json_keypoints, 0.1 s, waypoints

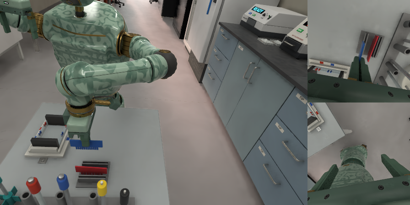R 340 -153 276, 0 0 -100, 0 -100 0, 110. L 626 258 111, 1 1 -100, 96 28 1, 2. Base. Camera 955 480 559, -79 -10 -60, -22 97 13
{"right": {"points": [340.4, -152.9, 396.3, 340.1, -87.9, 276.2, 340.1, -217.9, 276.3]}, "left": {"points": [624.6, 257.1, 230.8, 636.5, 261.3, 111.0, 614.9, 255.0, 110.7]}, "base": [0.0, 0.0, 0.000]}

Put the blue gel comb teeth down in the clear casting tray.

{"right": {"points": [340.5, -152.5, 396.1, 340.2, -87.5, 276.2, 340.2, -217.5, 276.1]}, "left": {"points": [609.9, 206.0, 238.1, 620.4, 208.1, 118.2, 601.2, 202.4, 118.1]}, "base": [-0.3, 0.4, 0.000]}
